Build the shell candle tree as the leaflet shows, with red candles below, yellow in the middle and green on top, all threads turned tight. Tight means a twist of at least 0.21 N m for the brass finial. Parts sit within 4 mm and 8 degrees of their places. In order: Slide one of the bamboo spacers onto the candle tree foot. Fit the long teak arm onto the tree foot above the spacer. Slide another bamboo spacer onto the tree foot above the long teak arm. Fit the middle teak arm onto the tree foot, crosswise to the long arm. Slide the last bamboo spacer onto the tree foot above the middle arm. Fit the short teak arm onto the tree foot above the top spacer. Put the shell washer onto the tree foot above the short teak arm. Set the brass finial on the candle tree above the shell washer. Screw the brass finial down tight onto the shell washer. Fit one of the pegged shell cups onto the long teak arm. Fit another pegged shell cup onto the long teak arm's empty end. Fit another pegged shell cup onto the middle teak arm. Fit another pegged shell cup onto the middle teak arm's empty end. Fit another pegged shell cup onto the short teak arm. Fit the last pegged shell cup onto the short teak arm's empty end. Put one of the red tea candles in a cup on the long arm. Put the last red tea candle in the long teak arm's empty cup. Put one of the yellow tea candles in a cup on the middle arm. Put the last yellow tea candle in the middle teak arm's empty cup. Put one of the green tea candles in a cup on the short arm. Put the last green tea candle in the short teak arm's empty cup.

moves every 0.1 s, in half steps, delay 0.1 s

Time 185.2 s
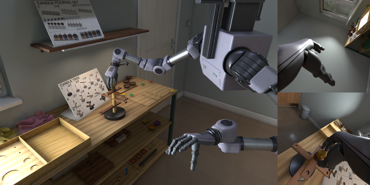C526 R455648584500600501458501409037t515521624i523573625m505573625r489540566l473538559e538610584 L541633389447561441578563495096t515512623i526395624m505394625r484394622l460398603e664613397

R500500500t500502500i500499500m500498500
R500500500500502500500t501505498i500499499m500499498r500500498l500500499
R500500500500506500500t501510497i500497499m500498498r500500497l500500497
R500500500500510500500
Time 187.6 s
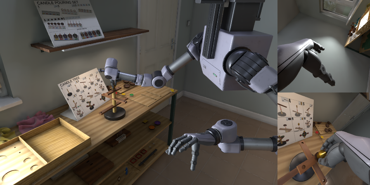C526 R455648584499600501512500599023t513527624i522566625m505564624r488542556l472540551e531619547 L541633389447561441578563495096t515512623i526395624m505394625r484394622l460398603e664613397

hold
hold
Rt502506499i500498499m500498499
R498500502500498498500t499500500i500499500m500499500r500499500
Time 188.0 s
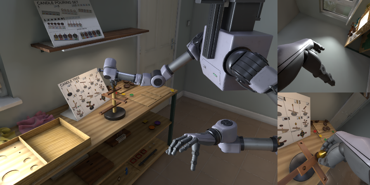C526 R455648584499600501516499599023t514527624i522566625m505565625r488543556l472540551e530618547 L541633389447561441578562495096t515512623i526395624m505394625r484394622l460398603e664613397

Rt500499500i500501500m500501500
R498500500498496498500t500499500
R500500500498494498500m500501500
R500500500500490500500t500499500i500502500m500501500
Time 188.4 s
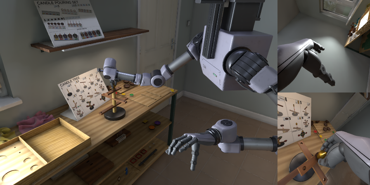C526 R455648584500600500514499599027t513525624i522567625m505566625r488542556l472540551e530618547 L541633389447561441578563495096t515512623i526395624m505394625r484394622l460398603e664613397

R500500500500478500500t500495500i500505500m500506500
R500500500500464500500t501493500i501507500m500508500r500499505l500499504
R500502500500438500500t501495500r500499506l501498505
R502502500498416500500t501498500r500500507l501498506
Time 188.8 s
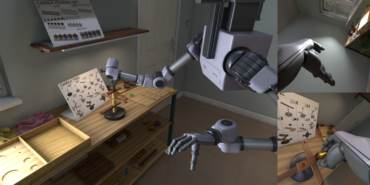C526 R454648584500600501492499600038t514520624i523573625m505572625r488541558l472539553e533621548 L541633389447561441578563495096t515512623i526395624m505394625r484394622l460398603e664613397

R502500500498406498500r500499506l500499504
R500498500500404500500l500500503
R500500500500402502500l500500502
R502500500498404500500r500500501
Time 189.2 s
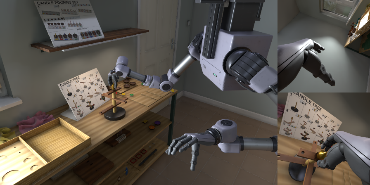C526 R455648584501600501430500572041t514519624i523574625m505574625r489540565l473538559e546630557 L541633389447561441578563495096t515512623i526395624m505394625r484394622l460398603e664613397

R500500500498402500500
R498498500498402502500
R500500500498402500500
R502500500498404500500
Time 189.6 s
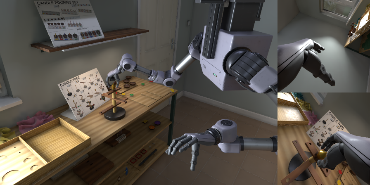C526 R455648584501600502400500507041t514519624i523574625m505574625r489540566l473538559e554629575 L541633389447561441578562495096t515512623i526395624m505394625r484394622l460398603e664613397

R500498500496402499500
R500498502496404499500
R498498502496402499500
R498498500496406499500
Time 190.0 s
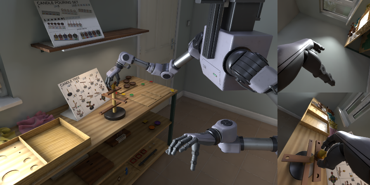C526 R455648584501600502420501440041t514519624i523574625m505574625r489540566l473538559e551620587 L541633389447561441578563495096t515512623i526395624m505394625r484394622l460398603e664613397

R498498500498426500500
R500498500498452500500
R502500498498476500500
hold
